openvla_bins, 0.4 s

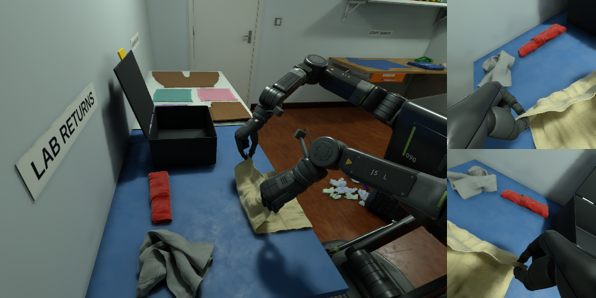R 89 26 843, 10 93 34, -98 15 -12, 0, tips 15 41 123, 16 55 124, 6 45 63, -10 43 56, -22 42 51. L 134 153 648, 1 70 71, 98 -15 13, 0, tips 16 -40 124, 17 -53 125, 7 -45 63, -10 -43 56, -22 -42 51. Base. Camera 577, 5 -84 -53

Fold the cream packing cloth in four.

134 131 131 128 128 128 0 128 128 128 128 128 128 128 128 128 128 128 128 128 128 128 134 131 131 128 128 128 0 128 128 128 128 128 128 128 128 128 128 128 128 128 128 128 128 128 128
